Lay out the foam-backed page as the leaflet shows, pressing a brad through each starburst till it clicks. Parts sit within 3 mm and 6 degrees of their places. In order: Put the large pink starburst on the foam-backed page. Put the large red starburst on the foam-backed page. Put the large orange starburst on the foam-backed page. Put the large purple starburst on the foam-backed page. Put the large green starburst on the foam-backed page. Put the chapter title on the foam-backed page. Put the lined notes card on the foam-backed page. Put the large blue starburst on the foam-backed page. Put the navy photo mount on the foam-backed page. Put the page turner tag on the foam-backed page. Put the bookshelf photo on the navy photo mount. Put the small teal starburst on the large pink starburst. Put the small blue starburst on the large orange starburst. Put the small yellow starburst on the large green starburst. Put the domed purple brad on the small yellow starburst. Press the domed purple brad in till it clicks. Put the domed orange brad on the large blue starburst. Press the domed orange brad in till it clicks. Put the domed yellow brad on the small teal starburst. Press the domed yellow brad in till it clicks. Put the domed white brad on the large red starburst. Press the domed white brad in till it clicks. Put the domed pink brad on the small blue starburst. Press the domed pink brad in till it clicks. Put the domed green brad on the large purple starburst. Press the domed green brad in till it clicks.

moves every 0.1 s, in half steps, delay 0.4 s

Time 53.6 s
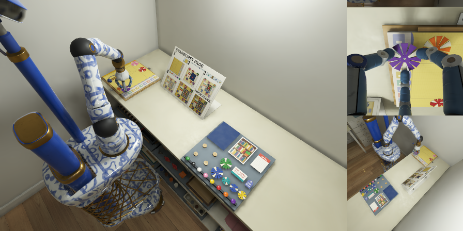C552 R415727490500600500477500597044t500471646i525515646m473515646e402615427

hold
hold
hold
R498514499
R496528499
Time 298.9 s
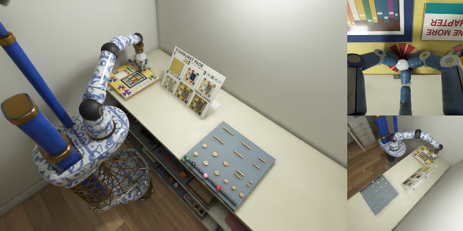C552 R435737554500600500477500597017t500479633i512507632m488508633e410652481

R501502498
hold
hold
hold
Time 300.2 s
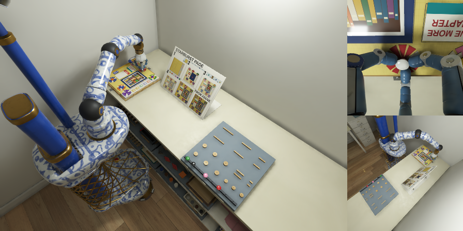C552 R435738554500600500477500597019t500478633i512508633m487508633e410653481

hold
R500494500
R500486500
R501482498t500506500i495497500m505497500
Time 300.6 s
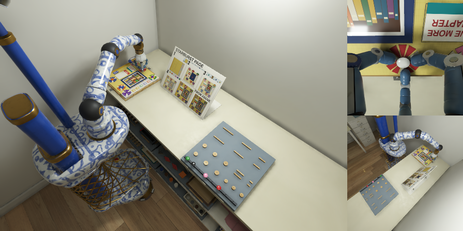C552 R435738554500600500477500597028t500475633i517510633m483510633e410653481

R502490494
R503496492t500506500
Rt500504500i495497500m505497500
R501502498t500504500i495497500m505497500
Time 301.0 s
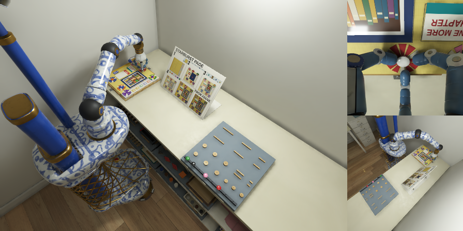C552 R435737554500600500477500597028t500477633i519511633m482511633e410652480

R500508500t500504500i495497500m505497500
R500512500t500505499i495497499m505497499
R500512500t500505499i495497499m505497499
R501512498t500505500i495497500m505497500
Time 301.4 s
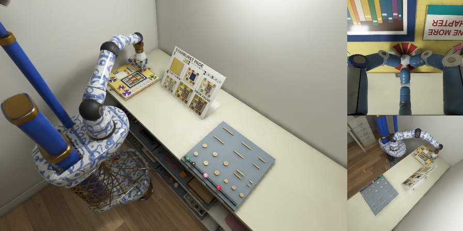C552 R436736553500600500477500597017t500484633i514508633m486508633e410650480

R499516497t500504500i496498500
R499518497t500504500
Rt500501499i498499499m503498498
Rt500502498i496498497m504497497
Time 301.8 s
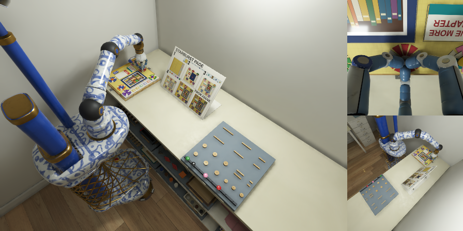C552 R436737554500600500477500597003t500490632i508504632m492505633e410651480

Ri496498498
Rt500502499
R497512497
R497508497
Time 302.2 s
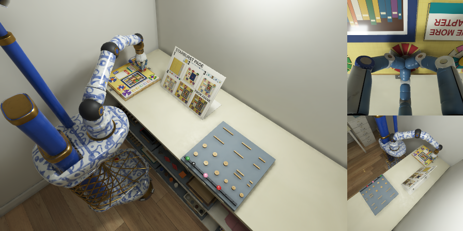C552 R436737554500600500477500597000t500492633i507504633m493505633e411651480

R499500497
R499490497
R503478491i497498498e493484495
R508470477498502499500
R521472454500506500500t500501499i499499498m502499498
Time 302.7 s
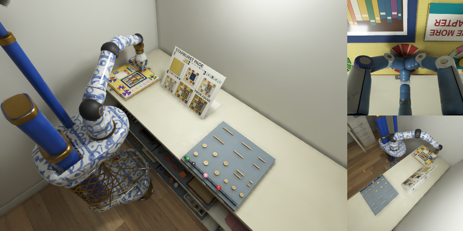C552 R436738554500600500477500597000t500492632i506504632m492504632e411651480

R536484424500512500500t500493501i506503500m495503500
R546492402500514500500t500486501i513508500m488507500
R549496394498514499500t500484502i515509501m486509501
R549498394498514499500t500489500m489507500
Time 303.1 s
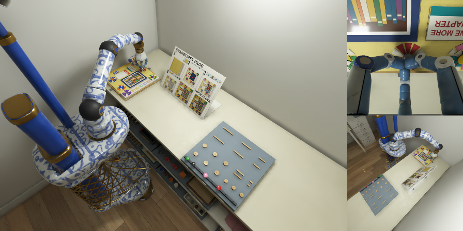C552 R437734551500600499477501597000t500492632i506504633m493504633e409648479

R549498394497514501500
R548498396497514501500i502501500
R548498396498514499500e511462459
R548498396498516499500
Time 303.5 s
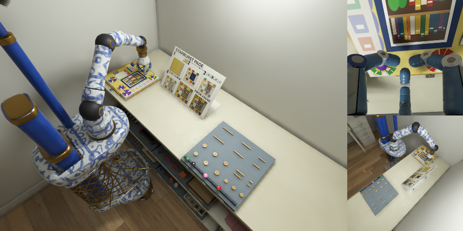C552 R445732533500600500486500599023t500480634i516509632m484509633e411633469

R548496396498516499500
R550498397497514501500
R548498396497514501500
R548498396498514499500
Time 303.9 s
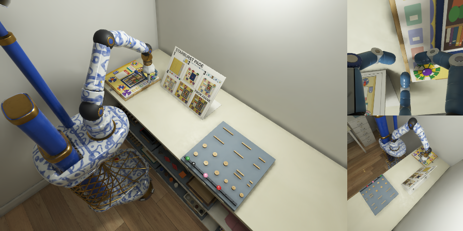C552 R456732511500600500497500600035t500474633i522512633m478513632e415622459

R548498398498514499500
R549498399498516499500
R549498399497516501500
R548498396497514501500e522494470
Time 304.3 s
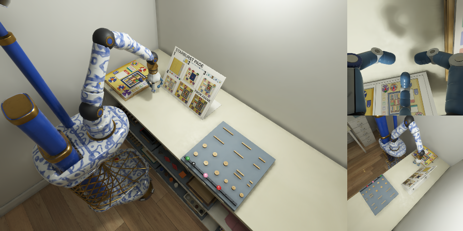C552 R466732489499600500508500600035t500474633i522512633m478513632e419616450

R548498396498514499500e524496470
R548498396498514499500e526496469
R549498399500514500500e530500470
R549500399500516500500e532504469
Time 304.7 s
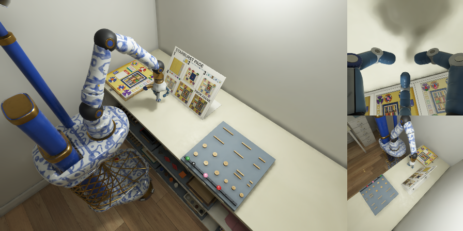C552 R476731467499600500519500598035t500474633i522512633m478513632e424613441

R548500398498516499500
R548498398498514499500
R549498399498514499500
R550498397498514499500
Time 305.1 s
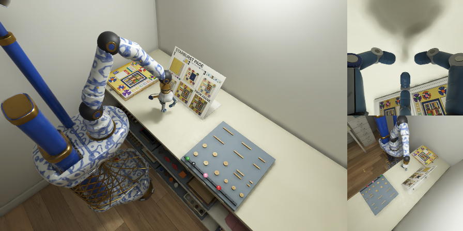C552 R487731445499600500529500596035t500474633i522512633m478513632e430612434

R548500396500516500500
R548500396500516500500
R549500394498514499500
R549498399498514499500e543526469
